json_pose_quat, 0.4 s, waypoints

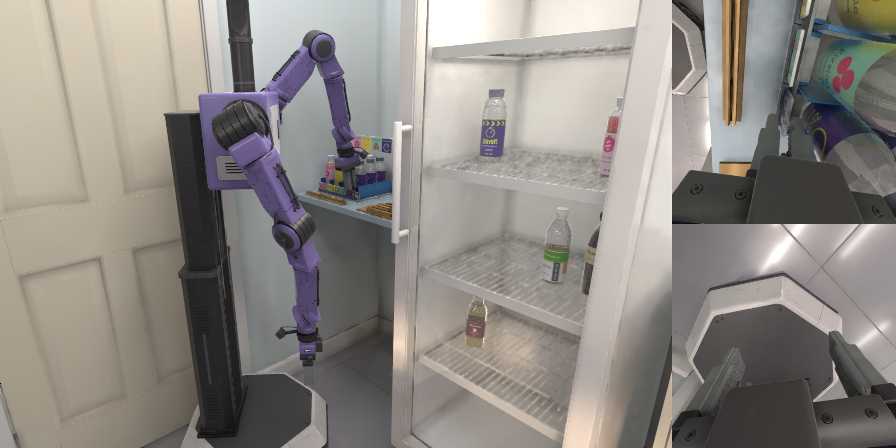R 199 -90 468, 0 0 -100, 0 -100 0, 94. L 374 412 966, 13 10 -99, 78 60 17, 14. Base. Camera 263 -1273 1341, 3 95 -30, 100 -4 -2
{"right": {"position": [0.199, -0.090, 0.468], "rotation": [0.002, 1.000, -0.002, -0.001], "gripper": 0.094}, "left": {"position": [0.374, 0.412, 0.966], "rotation": [0.038, 0.438, 0.895, 0.076], "gripper": 0.014}, "base": [0.000, 0.000, 0.000]}

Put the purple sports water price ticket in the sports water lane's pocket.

{"right": {"rotation": [0.001, 1.000, -0.002, -0.001]}, "left": {"position": [0.432, 0.334, 1.022], "rotation": [0.018, 0.440, 0.897, 0.032]}}
